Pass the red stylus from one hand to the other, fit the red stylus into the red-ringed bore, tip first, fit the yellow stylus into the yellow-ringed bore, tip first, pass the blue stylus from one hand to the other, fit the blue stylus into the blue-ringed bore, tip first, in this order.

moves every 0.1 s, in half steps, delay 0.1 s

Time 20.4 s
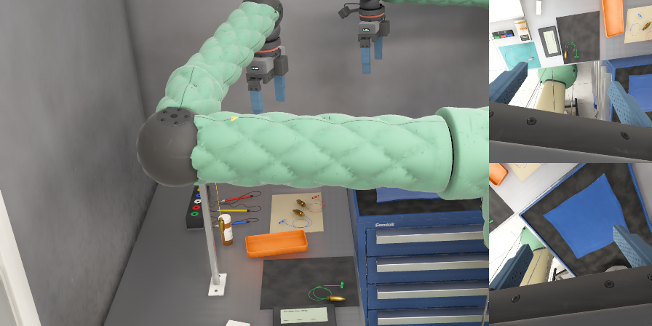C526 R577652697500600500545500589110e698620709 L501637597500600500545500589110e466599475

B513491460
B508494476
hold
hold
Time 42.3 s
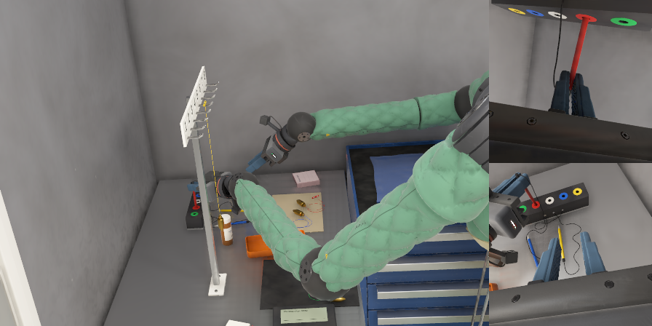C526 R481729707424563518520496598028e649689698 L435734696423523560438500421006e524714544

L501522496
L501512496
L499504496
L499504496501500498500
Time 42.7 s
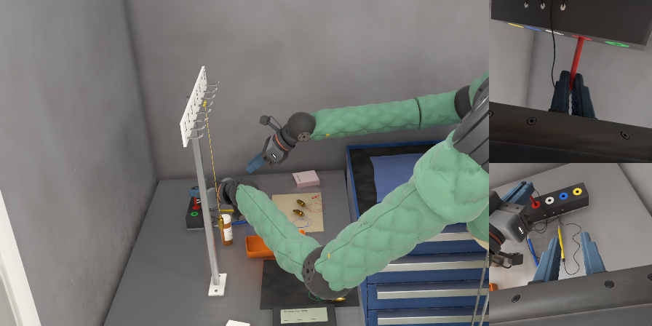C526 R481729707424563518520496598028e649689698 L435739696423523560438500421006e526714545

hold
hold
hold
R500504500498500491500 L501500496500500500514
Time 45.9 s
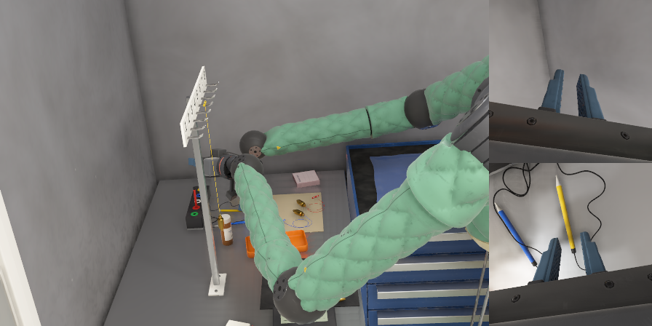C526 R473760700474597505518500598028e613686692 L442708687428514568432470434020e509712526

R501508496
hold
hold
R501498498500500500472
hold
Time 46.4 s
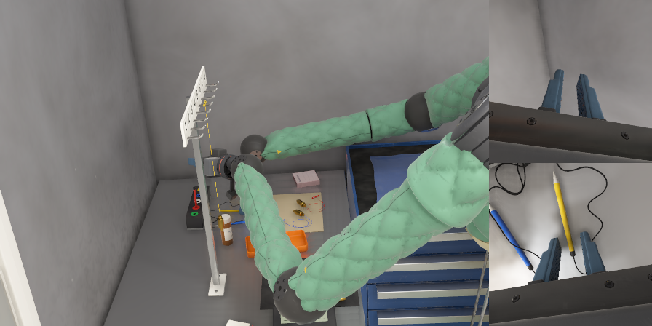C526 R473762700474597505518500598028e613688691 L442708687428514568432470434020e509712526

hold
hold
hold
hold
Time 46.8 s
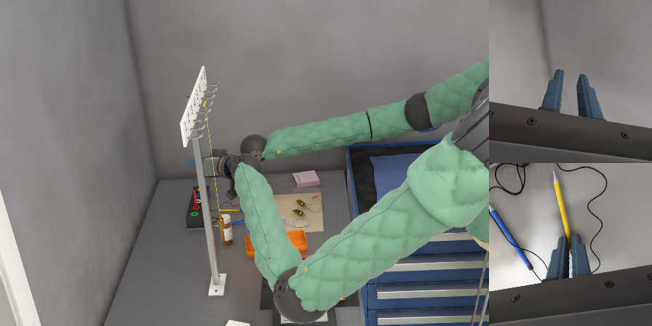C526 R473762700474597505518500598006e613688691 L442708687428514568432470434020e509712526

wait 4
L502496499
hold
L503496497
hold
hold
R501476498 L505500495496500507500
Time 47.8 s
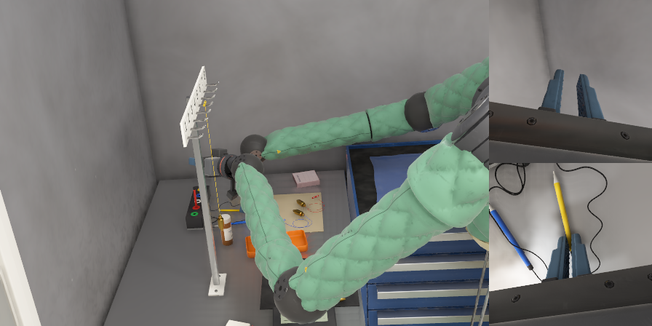C526 R473762700474597505518500598006e613688691 L442708687428514568432470434020e510712526

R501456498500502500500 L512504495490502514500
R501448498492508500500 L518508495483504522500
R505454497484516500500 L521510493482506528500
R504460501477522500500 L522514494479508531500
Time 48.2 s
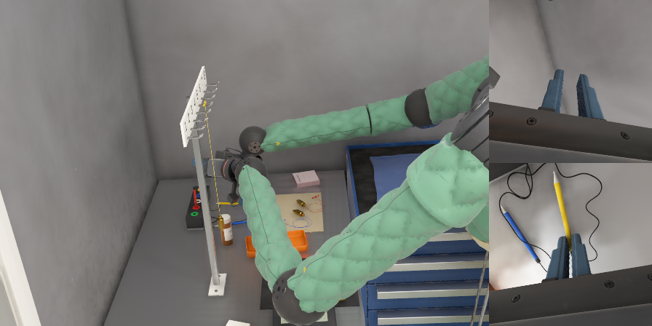C526 R473754700475597502523504597006e613686692 L445710687428511568435455439020e509712525

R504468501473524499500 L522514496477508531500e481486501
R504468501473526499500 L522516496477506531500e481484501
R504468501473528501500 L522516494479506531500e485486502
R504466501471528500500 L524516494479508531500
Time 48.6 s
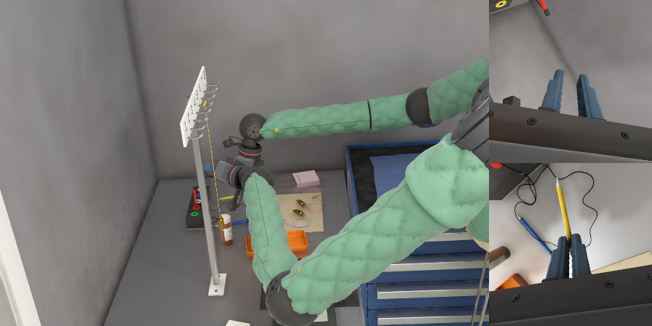C526 R474747701474596488540522589006e614686693 L449714686429506571446432451020e505711521

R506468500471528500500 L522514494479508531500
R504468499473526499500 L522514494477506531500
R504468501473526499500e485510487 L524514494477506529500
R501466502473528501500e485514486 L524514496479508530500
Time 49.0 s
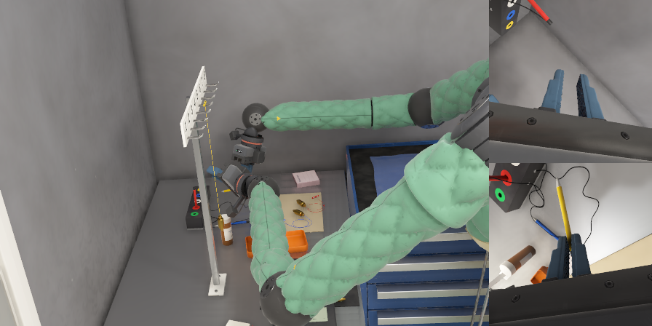C526 R475741701471592474557539572006e616687693 L455718685432502574462414467020e503709519

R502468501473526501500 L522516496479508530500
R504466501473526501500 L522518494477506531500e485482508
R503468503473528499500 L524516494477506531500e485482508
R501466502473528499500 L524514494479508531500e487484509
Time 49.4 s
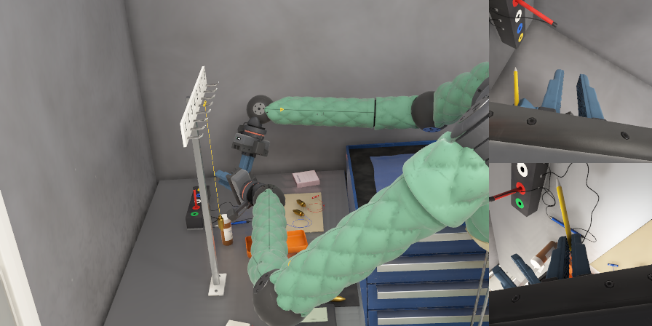C526 R475735702464585462570551550006e618689692 L459723685436500577482403484020e499707517

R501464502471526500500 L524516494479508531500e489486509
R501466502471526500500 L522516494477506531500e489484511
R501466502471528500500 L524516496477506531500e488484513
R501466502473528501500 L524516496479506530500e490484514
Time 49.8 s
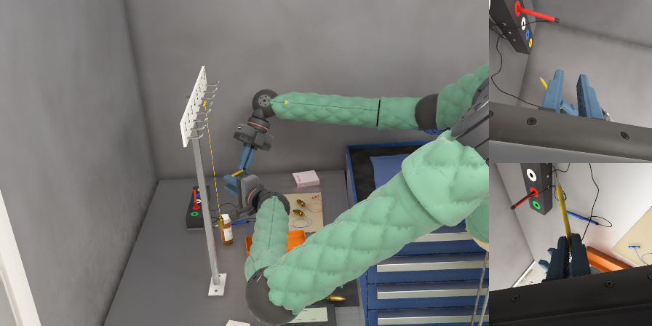C526 R475728704456576453578559522006e621691691 L464727685440498580505400502020e496703516

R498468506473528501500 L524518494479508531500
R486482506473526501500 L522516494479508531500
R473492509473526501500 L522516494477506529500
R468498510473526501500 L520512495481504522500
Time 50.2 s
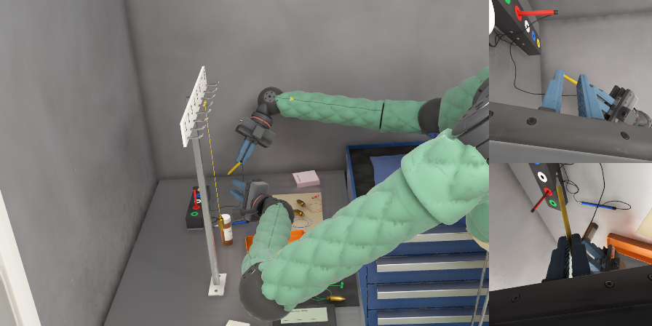C526 R473723705446566448580560493006e623694690 L469731684445498583529406517020e493700515

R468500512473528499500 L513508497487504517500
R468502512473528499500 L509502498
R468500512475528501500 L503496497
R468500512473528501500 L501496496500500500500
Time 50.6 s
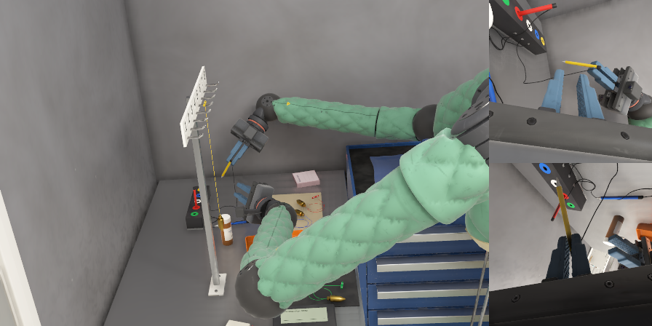C526 R465724709435555447576555465006e618697686 L472734684447500585538411524020e491699515

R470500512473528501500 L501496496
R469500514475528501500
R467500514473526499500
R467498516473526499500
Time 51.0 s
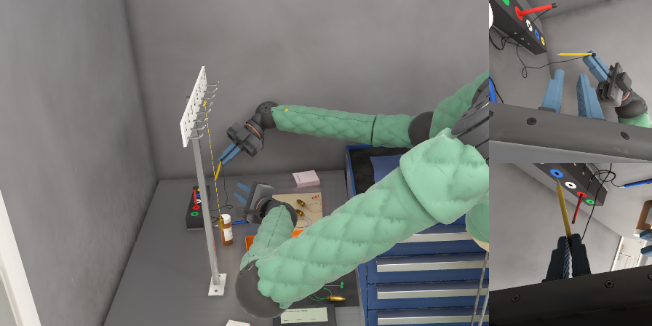C526 R458725712425545452566545440006e614700682 L472734684447500585538411524020e491699515

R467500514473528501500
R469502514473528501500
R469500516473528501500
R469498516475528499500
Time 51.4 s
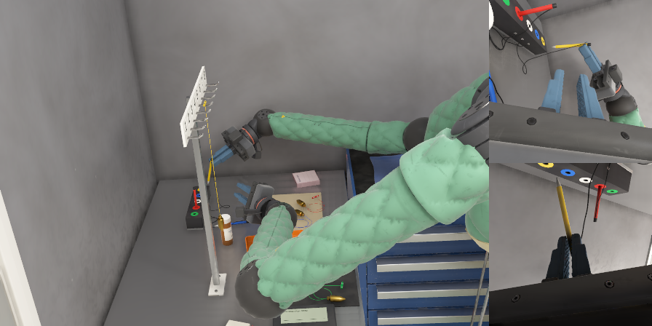C526 R451726716416535459552530420006e610702677 L472734684447500585538411524020e491699515

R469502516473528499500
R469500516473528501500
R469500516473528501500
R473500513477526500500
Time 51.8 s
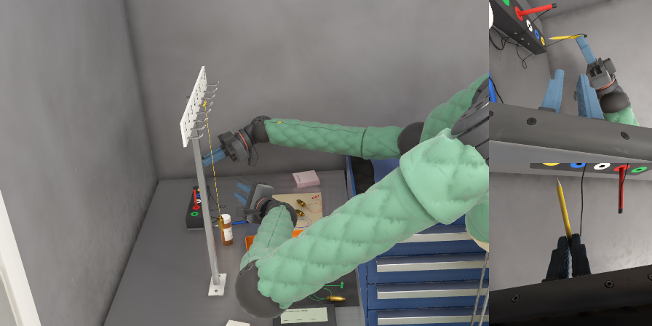C526 R444727720409528470534512407006e605704674 L472734684447500585538411524020e491699515

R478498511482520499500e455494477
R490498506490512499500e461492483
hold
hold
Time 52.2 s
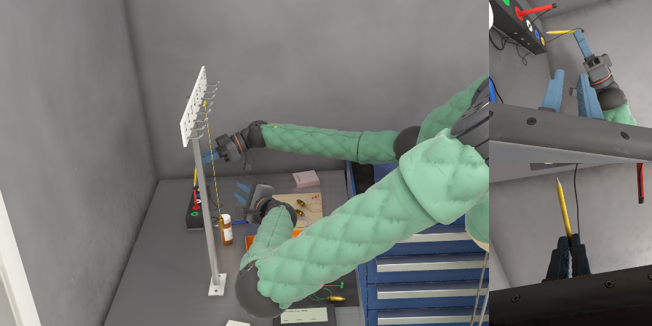C526 R439728723406526478522500403006e602705670 L472734684447500585538411524020e491699515

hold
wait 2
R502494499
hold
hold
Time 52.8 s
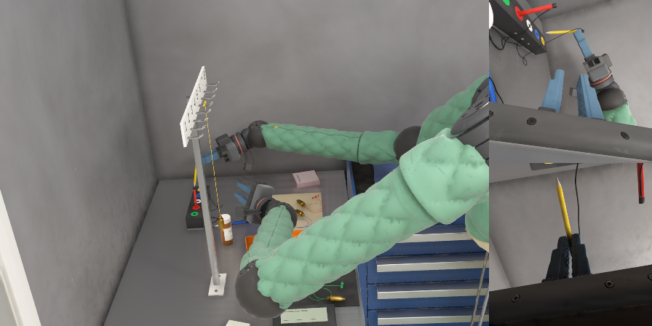C526 R440728723406526479522500403006e602705670 L472734684447500585538411524020e491699515

R503494497
hold
hold
R503496497501500490500
R503498497504500478500
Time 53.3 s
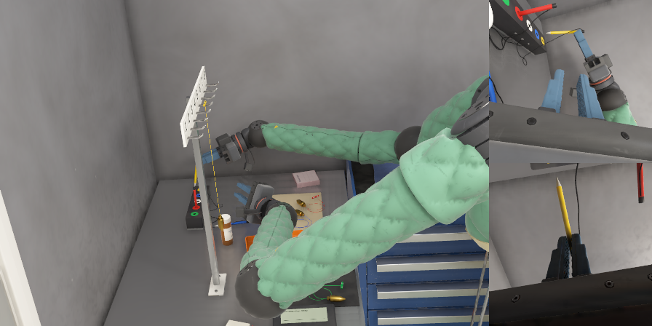C526 R440728723406526478522500403006e602705670 L472734684447500585538411524020e491699515

R504498499506500472500
R504500499505500474500
R502498499504500485500
R502504499502500494500
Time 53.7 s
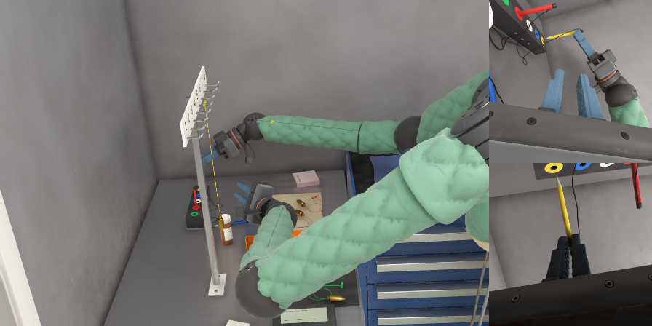C526 R440728723412542480522499403006e603699677 L472734684447500585538411524020e491699515

R503510497
R501514496
R501514496
R501510496
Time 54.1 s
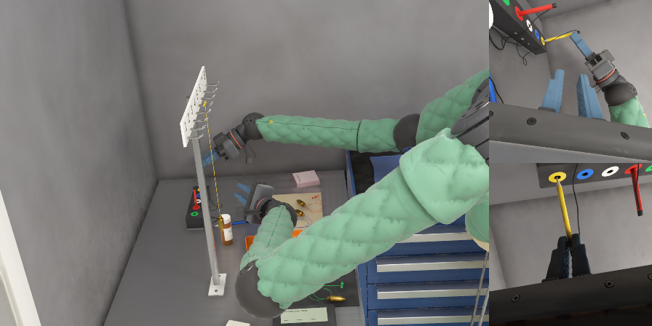C526 R440731723413545480522499403006e602699677 L472734684447500585538411524020e491699515

R502504499
hold
hold
hold
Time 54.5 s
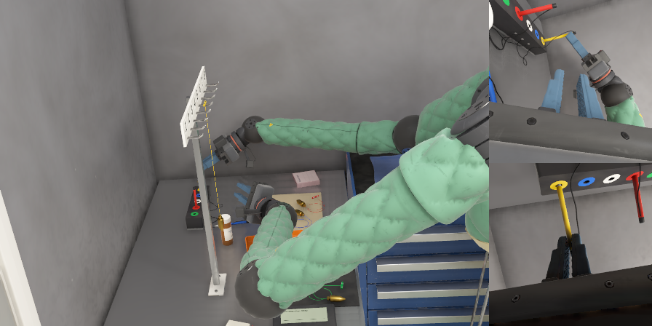C526 R440733723413544480522499403006e602699676 L472734684447500585538411524020e491699515

hold
hold
R503500497
R503508497
R501520496
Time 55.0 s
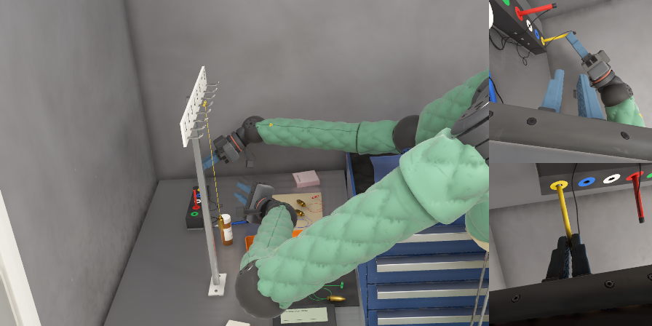C526 R440734723413544480522499403006e602699676 L472734684447500585538411524020e491699515

R501524496
R501520496
R501512496
R501504496502500499500
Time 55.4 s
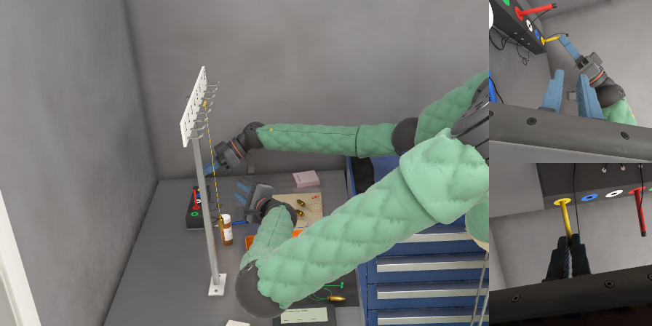C526 R440739723413544480522499403006e601700674 L472734684447500585538411524020e491699515

hold
hold
hold
R502498499500500500514 L502496492504502495500
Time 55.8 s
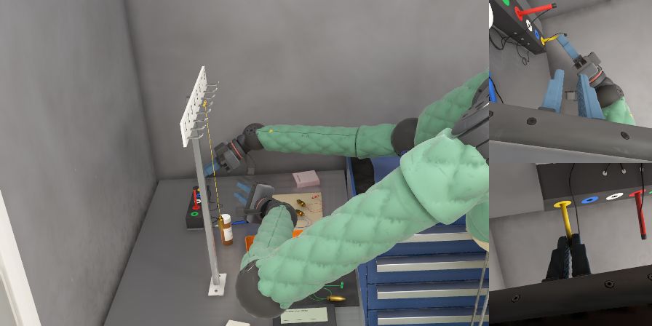C526 R440740723413544480522500403006e600700674 L472734684447500585538411524020e491699515

R508494500500500500522 L506492487508504488512e501502498
R530488504 L511490476512504480500e500506485
R552482506501502496500 L517488469516506473500
R549484501504502487500 L520488466517506467500
